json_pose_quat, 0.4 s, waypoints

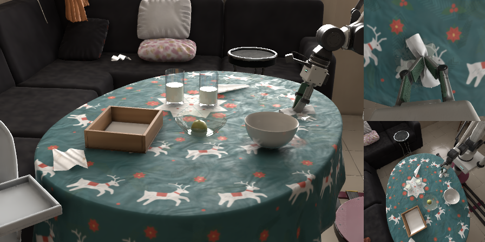R 432 50 734, 32 7 -94, 18 -98 -1, 3. Camera 655 1503 1268, 10 -92 -38, -99 -11 1
{"arm": {"position": [0.432, 0.050, 0.734], "rotation": [0.019, -0.982, -0.086, -0.166], "gripper": 0.003}}

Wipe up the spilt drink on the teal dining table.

{"arm": {"position": [0.438, 0.046, 0.733], "rotation": [0.016, -0.981, -0.090, -0.168], "gripper": 0.000}}
